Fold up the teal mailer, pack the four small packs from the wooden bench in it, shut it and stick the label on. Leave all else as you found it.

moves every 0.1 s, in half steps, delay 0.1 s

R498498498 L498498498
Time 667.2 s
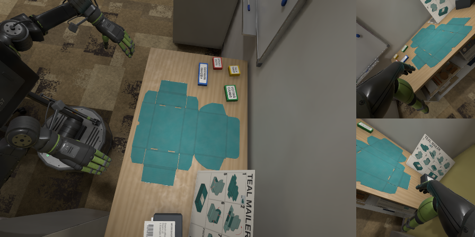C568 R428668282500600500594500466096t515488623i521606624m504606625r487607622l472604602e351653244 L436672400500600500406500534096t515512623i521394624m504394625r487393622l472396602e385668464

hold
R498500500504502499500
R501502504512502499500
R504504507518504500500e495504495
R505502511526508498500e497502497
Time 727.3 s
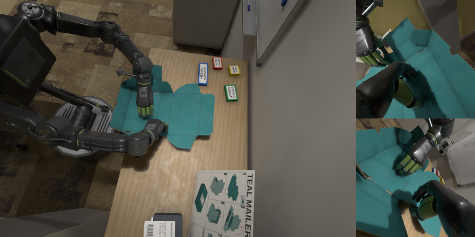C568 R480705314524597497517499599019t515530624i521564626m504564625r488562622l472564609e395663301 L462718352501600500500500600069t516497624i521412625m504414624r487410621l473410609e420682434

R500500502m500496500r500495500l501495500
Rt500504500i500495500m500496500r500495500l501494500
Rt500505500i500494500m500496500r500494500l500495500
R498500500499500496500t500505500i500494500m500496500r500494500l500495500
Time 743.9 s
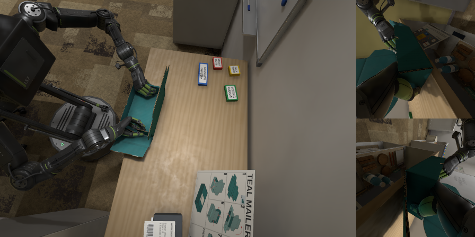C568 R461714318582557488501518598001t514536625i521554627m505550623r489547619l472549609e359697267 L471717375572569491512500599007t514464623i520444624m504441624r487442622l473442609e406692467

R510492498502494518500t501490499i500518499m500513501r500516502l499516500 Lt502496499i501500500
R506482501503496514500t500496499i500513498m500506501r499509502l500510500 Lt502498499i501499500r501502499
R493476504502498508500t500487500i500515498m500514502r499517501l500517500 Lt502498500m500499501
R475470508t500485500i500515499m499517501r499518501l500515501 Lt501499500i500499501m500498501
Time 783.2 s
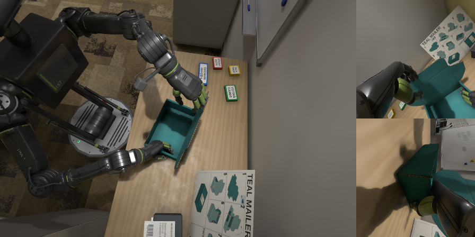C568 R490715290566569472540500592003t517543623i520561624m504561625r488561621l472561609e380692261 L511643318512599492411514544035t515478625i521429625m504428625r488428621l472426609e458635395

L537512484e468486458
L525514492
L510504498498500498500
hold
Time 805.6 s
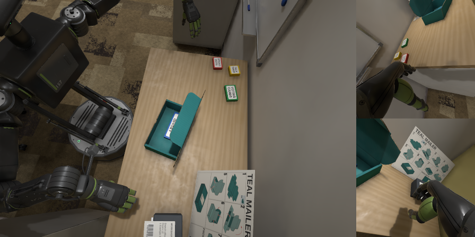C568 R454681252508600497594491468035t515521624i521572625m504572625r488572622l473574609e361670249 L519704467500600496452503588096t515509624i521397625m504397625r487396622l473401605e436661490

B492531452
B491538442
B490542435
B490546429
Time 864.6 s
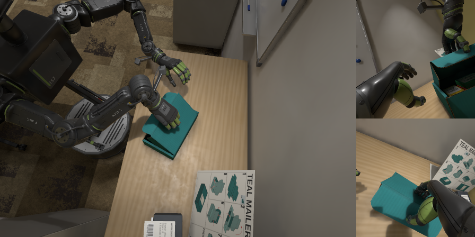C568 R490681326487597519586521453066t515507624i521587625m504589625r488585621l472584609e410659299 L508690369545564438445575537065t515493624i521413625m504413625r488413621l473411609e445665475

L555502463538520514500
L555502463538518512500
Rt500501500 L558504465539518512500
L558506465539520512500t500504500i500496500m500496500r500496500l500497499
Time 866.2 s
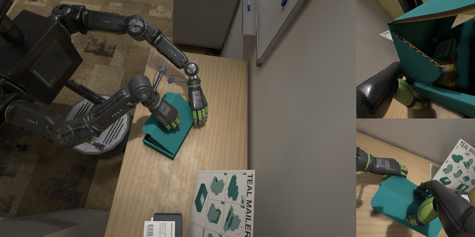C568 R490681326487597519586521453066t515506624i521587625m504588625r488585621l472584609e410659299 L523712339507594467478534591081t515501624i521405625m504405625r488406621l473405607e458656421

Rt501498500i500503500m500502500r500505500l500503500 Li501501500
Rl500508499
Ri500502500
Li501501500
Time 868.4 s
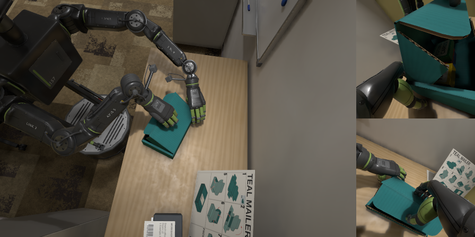C568 R488684327503600507589500455058t517509624i521582625m504584625r488581621l473581609e407666292 L521712340508594467478534591080t515501624i521406625m504405625r488406621l473405607e458656423

R498518498485502479500m500496500r500496500l500498500 Li499500500
R495520497485502479500t499500500i500501500m500499500r500502500l500503500
R492522500485500479500t499502500
R490522502485500479500t499500500i501500500m500499500r500502500l500502500 Li500500501
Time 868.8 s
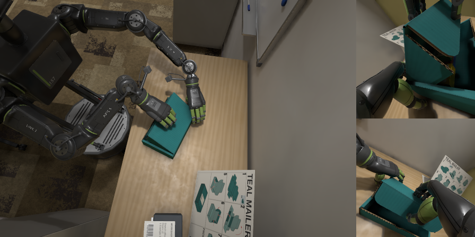C568 R489687327519598496588481456055t516510624i521580625m504581625r488579621l472581609e404671289 L521712340508594466479534591080t515501624i520406625m504405625r488406621l473405607e458656423

R488524503485502479500t500507500i500496500r500495500l500494500
R487522505485502479500t500510500i500495500m500498500e490520490 Li501500501
R487524505485502479500e490518490
R487526505485502479500m500498500r500499500
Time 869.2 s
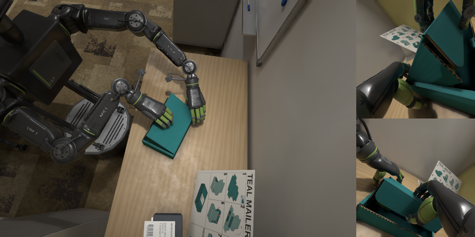C568 R487692328534593485583462458052t516512625i521579626m504580625r488577622l472577609e402675287 L521712340508594466479534591081t515501624i521404626m504405625r488406621l473405607e458656423

R487526505485502479500t500506499i500496499 Li500502500
R487524505485502481500t500505499
R485516505t500502500i500498500m500499500
R483506506501500504500t500499501i500500501m500500499r500499500 Li501502500
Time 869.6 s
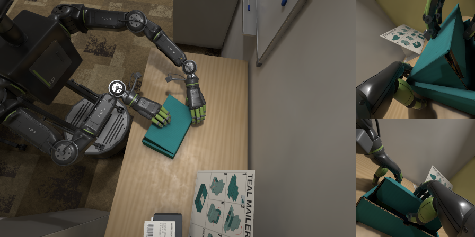C568 R485696329547585475576447462051t516514624i521580625m504580626r488577622l472576609e401679286 L522712340508594466478534591081t515501624i521406626m504405625r488406621l473405607e458656423

R483500506509500514500t500499500i500500501m500500499r500501500l500501500
R485498505515498521500t500501500i500499500m500501500l500502500
R487498505518498525500t499503499i500499499m500499500l500503500 Li500499500
R490500502517498523500t500507499i500497499m500497500r500499500e502490500 L498496500
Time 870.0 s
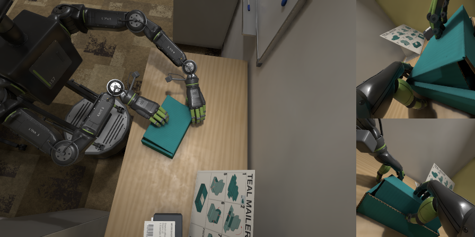C568 R482697330537591482582459459056t516512625i521583626m504583625r488579622l472578609e401679286 L521712340508594466479534591080t515501624i522407626m504405625r488406621l473405607e458656423

R492504502517498521500t499500500i500499500m500498500r500504500l500506500e502490500
R494508499515500521500m500497500
R496508499515500521500r500503500
R498506498517500521500t500499500i500499500m500495500
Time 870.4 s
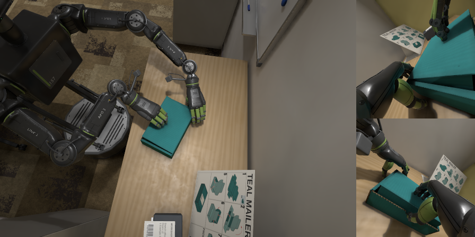C568 R480698331523597492587476457055t515513624i521582626m504585626r488582622l472583609e401677286 L522712340508594466479534591080t515501624i521406626m504405625r488406621l473405607e458656423

R500508498517500521500m500494500
R500508498515498519500
R500508498512500516500m499495499
R500510498508500510500m499496499
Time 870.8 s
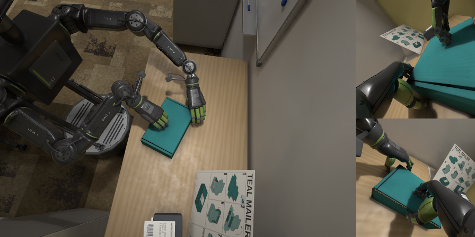C568 R480700331506600505589496455054t515513624i521581626m504581625r488582622l472584609e402677288 L522712340508594467479534591080t515501624i521406626m504405625r488406621l473405607e458656423

R500508498506500507500
R498506498
Rm500499501
hold
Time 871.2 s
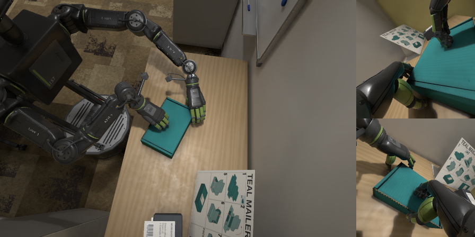C568 R480701331503600508590501455053t515513624i521581626m504579624r488582622l472584609e402677288 L522712340508594466479534591080t515501624i521406626m504405625r488406621l473405607e458656423

hold
R494486501m500500502 L498472502500498500500t500498500r500502500l500501501
R490464502 L500444508500494500500t500493501i499502500m500502500r500505500l500504502
R488446503m500501501 L502426526502486500500t500495500i500504500m500505500r500505500
R489446505m500501500 L497422544502476500500t500495500i500509500m500505500r500506500l500503501
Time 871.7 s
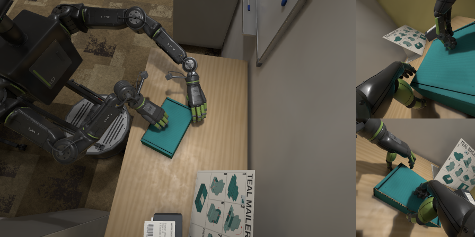C568 R479696331502600508589502455053t515513624i521581626m504580626r488582622l472584609e403674288 L522704342509594467475534591075t515497625i521407626m504407625r488409621l473407608e457647427

R493466504m500501499 L494422565500466500500t500497500i500504500m500505500r500505500l500504501
L490430576500460500500t500496500i500504500m500505500e467408571
L493458551500474500500t499500500i500499500m500501500
L495486515t500496500i500503500m500501500l499498499
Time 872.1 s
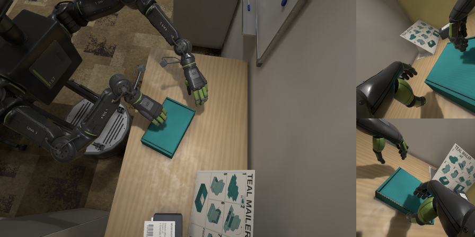C568 R478691332502600508589502455053t515513624i521581626m504581625r488582622l472584609e404672289 L521689356517594470453535581064t515493625i521414626m504413625r488415621l474416610e451630441

L500500500t500498500i500502500m500502500
Lt500496500m500502500
Lt500500499m500501500
Rt500497500i499504500m500496498r500498500 Lt500495500i500503500m500501500
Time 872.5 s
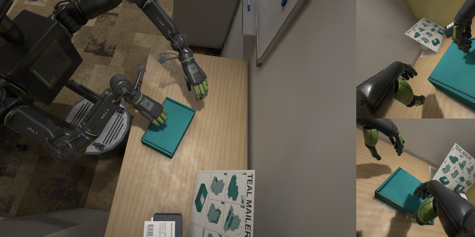C568 R478691332502600508589502455053t515513624i521581626m504581625r488582622l472584609e404672289 L522689357517594470452534581060t515490625i521415626m504415625r488415621l473417611e451630441

Rt500490501i497509501m501482489r500484495l501493500 L496496499t501490500i500506500m500503500
Rt500483500i495518500m501469472r501468480l504472494 Lt501487499i500507499m500505499
Rt500481499i495517499m502470459r502462456l506458474
Rt501489499i498510498m500484466r502477453l505465455 Li500502500m500502500
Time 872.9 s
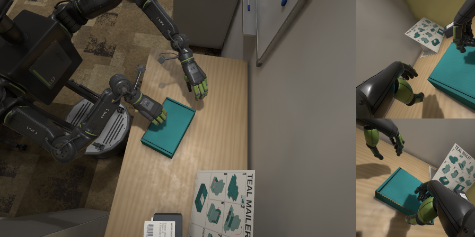C568 R478691332502600508589502455059t515503625i518593627m506560612r488564614l474572609e404672289 L522688357517594470453534581047t516481624i521421625m504417625r488415621l473417611e451629441

Rt500492498i498507497m501494480r501492469l502486461
Ri499505498m501499496l501499478
Rm501499496r500501497l500501493
R498498498t500503501i499499500m500500497r500500498l500500497 Lt499509501i500497500r500504500l500501499
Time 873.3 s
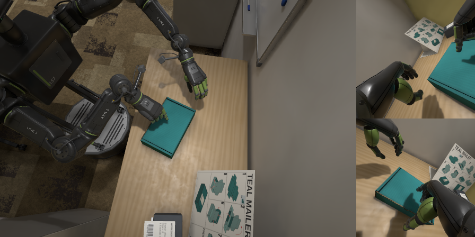C568 R478691332502600508589502455069t515489623i516601625m506544578r490540568l479539561e404672289 L522688356517594470453534581040t516476623i521423625m504419625r488415621l473417611e451629441

R492488471500500498500t500517501i499489500 Lt499514501i500493500m500496500r500501500l499497498
R485474434496502493500e472490455 Lt499513501
R480464402494502489500t500512500i500492499e455486436 Lr500498500
R474462383491500488500t500512500i500491500e444490431 Ll499495498
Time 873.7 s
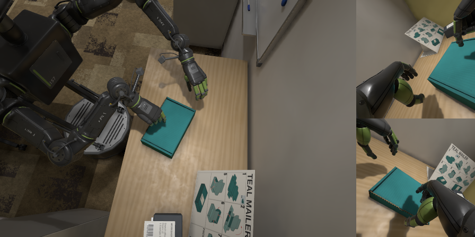C568 R477688325505600507589499455050t515502625i515591626m506544575r490540566l478539559e401671284 L522688357517594470453534581056t515488624i521417625m504417625r488416621l474418611e451629441

R473468377490502484500t500514500i500488500e431498427 Ll499496498
R473478377490502482500t500513500i500489500
R469490378485502479500t500510500i500489500
R464500373481504471500t500508500i500488500
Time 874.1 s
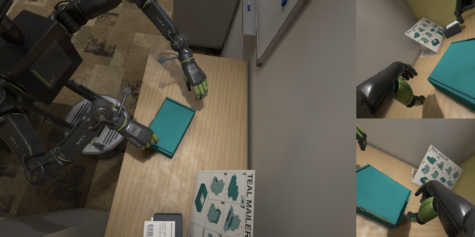C568 R472682298516599500588486454029t515517624i515579625m506544575r490540566l478539559e386671268 L521688356517594470453534581060t515491624i521416625m504416625r488415621l473417611e451630441

R458510366478506466500t500499500i500497500
R453514363475506460500t501505499i501493499m500500498r500500499l501500499e364528450
R453518361472504457500t500503500i500497500m501500500r500501500l501500500e356522462
R453520363469506454500t500504499i500494499m500500499e366518478
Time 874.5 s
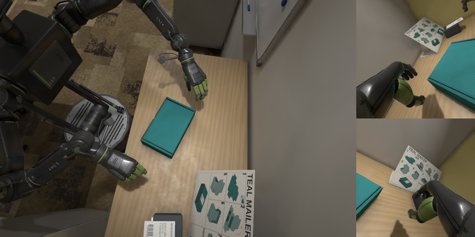C568 R464684264544588481576452457017t515524624i515569625m506544573r490540566l479539559e352677254 L521688356517594470453534581060t515491624i521416625m504416625r488415621l473417611e451629441

R457524372470506455500t500499500i499500500m500500501r500500501
R466524391475504460500t500502500i500497500r500499500
R474528401478504464500t500501501i500501501
R480530410478502466500t500503499i500496499r500500499
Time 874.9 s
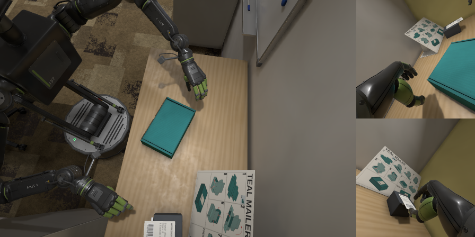C568 R456688236567564462555423467014t515526624i515566625m506544574r490540566l479539559e333683254 L521688356517594470453534581060t515491624i521416625m504416625r488415621l473417611e451630441

R487532423481502471500t499500500i500501500r500501500e494580530
R497536441487504480500t500499500
R510542461493504487500
R529542483
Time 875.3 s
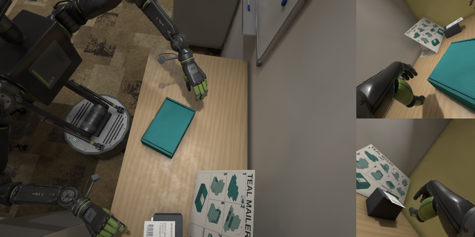C568 R455694221576547455540412477013t515527624i515566625m506544574r490540566l479539559e332695258 L521688356517594471453534581060t515491624i521416625m504416625r488415621l473417611e451630441

R534538497
R519518502
hold
hold
